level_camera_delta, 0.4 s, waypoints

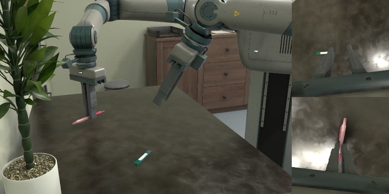R -195 375 929, 0 100 0, -77 0 64, 7. L 36 259 752, -44 87 21, 42 -1 91, 36. Camera 408, -1 32 95, 100 3 0

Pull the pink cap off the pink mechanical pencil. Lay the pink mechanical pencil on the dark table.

R580470490500441500493 L480530530509544513500
